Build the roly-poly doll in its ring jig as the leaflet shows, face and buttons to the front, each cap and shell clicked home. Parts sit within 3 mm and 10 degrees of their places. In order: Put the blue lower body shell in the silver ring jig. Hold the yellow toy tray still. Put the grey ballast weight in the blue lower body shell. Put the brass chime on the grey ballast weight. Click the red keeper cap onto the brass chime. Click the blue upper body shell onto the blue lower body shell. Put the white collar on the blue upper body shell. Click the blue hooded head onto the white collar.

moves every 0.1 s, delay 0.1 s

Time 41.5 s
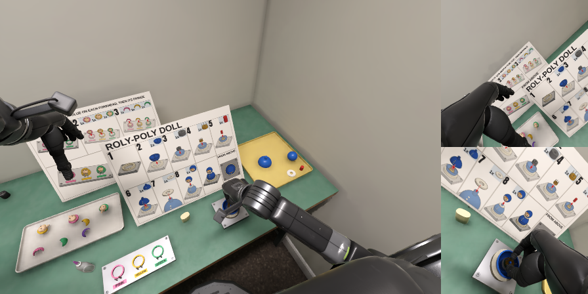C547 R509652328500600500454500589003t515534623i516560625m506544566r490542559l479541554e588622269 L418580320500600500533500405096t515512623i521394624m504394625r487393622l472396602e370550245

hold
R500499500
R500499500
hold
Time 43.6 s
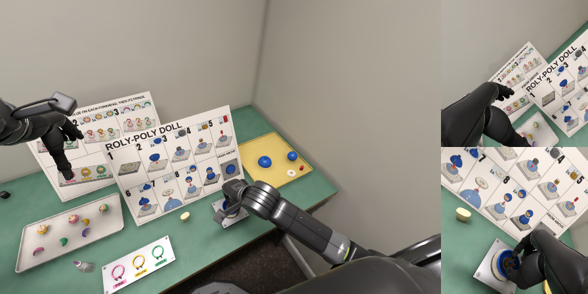C547 R509651328500600500454500589011t515528624i515566625m506544573r490540564l478540557e588621270 L418580320500600500533500405096t515512623i521394624m504394625r487393622l472396602e370550245

R527480517500503500500r500500502l501499502
R540488524500504500500
R546495527500505500500l500499501
R549500528500505500500
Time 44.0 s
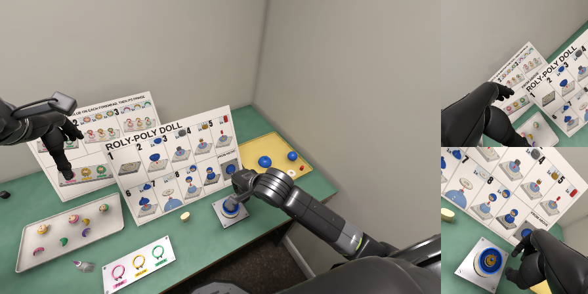C547 R518644333500600500457500590011t515528624i515566625m506543574r491540566l479540559e594617272 L418580320500600500533500405096t515512623i521394624m504394625r487393622l472396602e370550245

R549501529500505500500
R549502529500504500500
R548502529500504500500
R548501529500504500500
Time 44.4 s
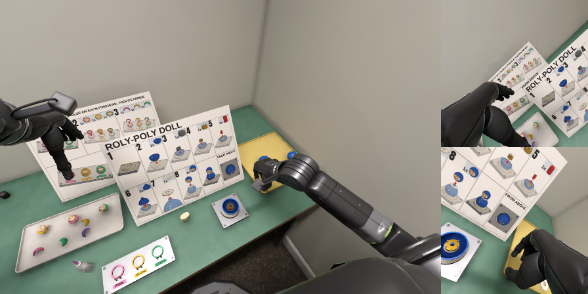C547 R539645347500600500463500593011t515528624i515566625m506543574r490540566l478539559e608606272 L418580320500600500533500405096t515512623i521394624m504394625r487393622l472396602e369550245

R548501529500505500500
R548501529501505500500
R548501528501504500500
R548501528500504500500
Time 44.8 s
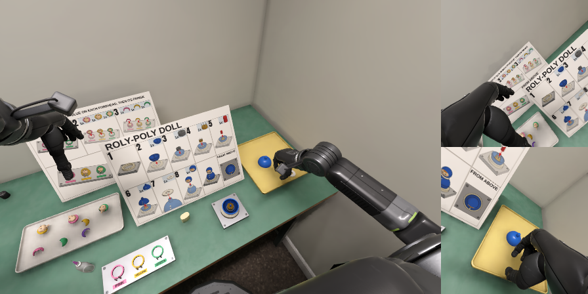C547 R558646358500600500469500595011t515528624i515566625m506543574r490540566l478539559e615599273 L418580320500600500533500405096t515512623i521394624m504394625r487393622l472396602e369550245

R548501529500505500500
R545504528500505499500
R541509524501504499500
R530514517501503500500
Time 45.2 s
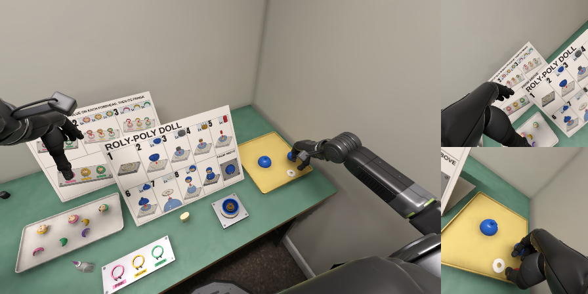C547 R577647370500600500475500597011t515528624i515566625m506543574r490540566l478539559e617594276 L418580320500600500533500405096t515512623i521394624m504394625r487393622l472396602e369550245

R517518510501503500500
R506516503
R501508500
hold
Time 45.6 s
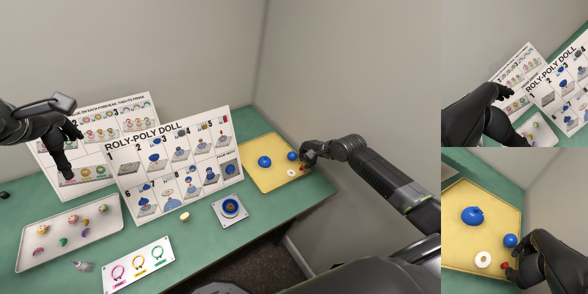C547 R583654374499600500477500597011t515528624i515566625m506543574r490540566l478539559e615596277 L418580320500600500533500405096t515512623i521394624m504394625r487393622l472396602e369550245

hold
hold
R499499500
R499502500
R499506499
